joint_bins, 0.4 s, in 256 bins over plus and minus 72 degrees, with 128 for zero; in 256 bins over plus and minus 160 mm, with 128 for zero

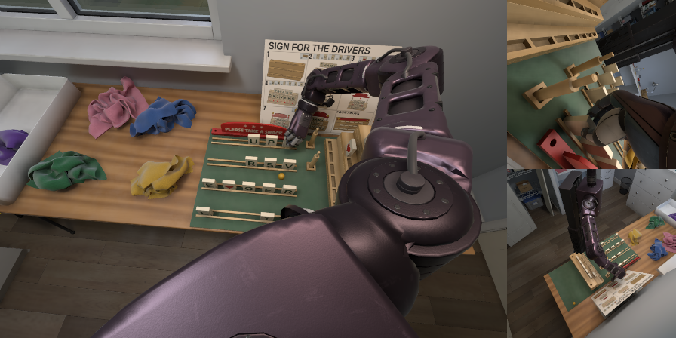R joints 70 65 -112 67 -44 71 11, 380 -363 60, 28 26 -92, -79 61 -7, 8, tips 13 31 104, 19 51 104, 3 51 103, -8 34 55, -18 33 50. Torso joints 736. Base. Head -32 64. Camera 103 -36 655, 37 -23 -90, -53 -85 0

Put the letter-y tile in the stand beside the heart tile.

132 131 128 133 126 129 133 0 128 128 128 128 128 128 128 127 127 128 128 128 128 128 128 128 128 128 128 128 128
